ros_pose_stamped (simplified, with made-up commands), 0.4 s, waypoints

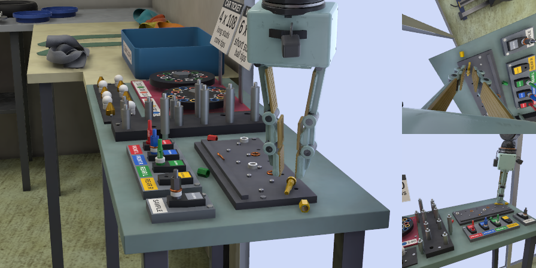R 522 -574 863, 9 -5 -100, 49 87 0, 22. Camera -410 -229 1208, 93 -20 -29, -21 -98 0
pose: {position: {x: 0.5216, y: -0.5740, z: 0.8632}, orientation: {x: 0.255, y: 0.966, z: -0.012, w: 0.048}}
gripper: {position: 0.0224}

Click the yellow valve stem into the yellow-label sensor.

pose: {position: {x: 0.5222, y: -0.5746, z: 0.8355}, orientation: {x: 0.254, y: 0.966, z: -0.013, w: 0.048}}
